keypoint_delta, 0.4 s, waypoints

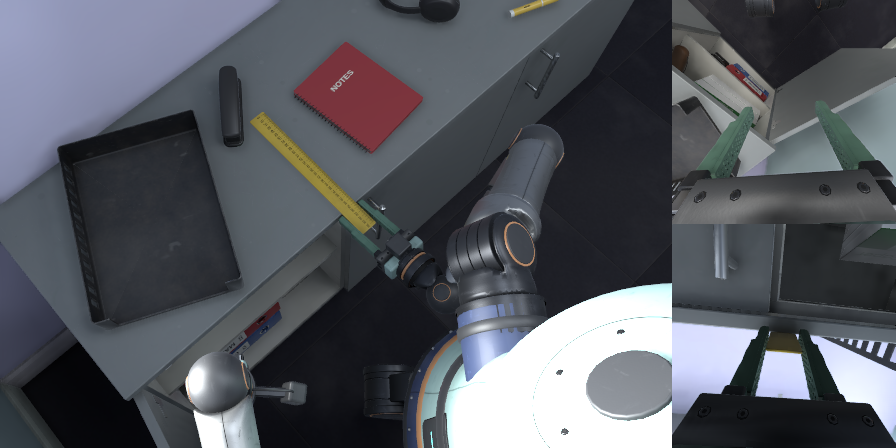R 34 1161 477, -68 17 72, -73 1 -69, 38. L -131 986 111, 0 100 0, 8 0 -100, 80. Camera 1891, 0 93 37, 100 0 0

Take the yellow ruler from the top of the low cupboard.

R501499499472498475526497527
